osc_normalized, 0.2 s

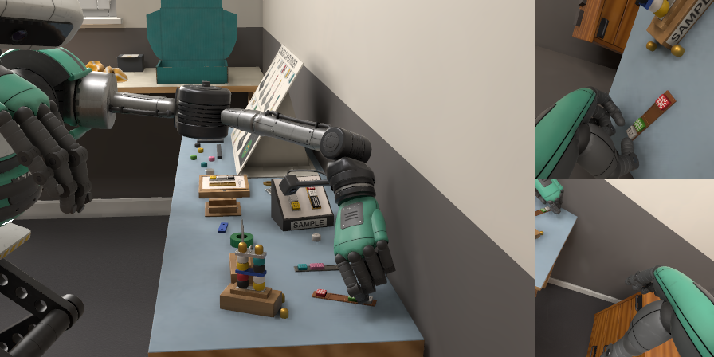R 373 -358 1056, 0 0 -100, 100 0 0, 96, tips 15 -12 123, 21 106 124, 4 106 125, -13 107 122, -28 104 102. L 700 -34 812, 38 1 -93, 11 99 6, 9, tips 18 -30 106, 18 -64 107, 6 -44 74, -10 -40 66, -22 -39 60. Base. Camera 706 -895 1249, -17 94 -30, 98 18 0

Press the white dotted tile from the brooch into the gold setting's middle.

[0.000, 0.000, 0.000, 0.000, 0.000, 0.000, -1.00, 0.000, 0.000, 0.000, 0.000, 0.000, 0.000, 0.000, 0.000, 0.000, 0.000, 0.000, 0.000, 0.000, 0.000, 0.000, 0.000, -0.007, -0.045, 0.000, 0.000, 0.000, 0.80, 0.000, 0.000, 0.000, 0.000, 0.000, 0.000, 0.000, 0.000, 0.000, 0.000, 0.000, 0.000, 0.000, 0.000, 0.000, 0.000, 0.000, 0.000]
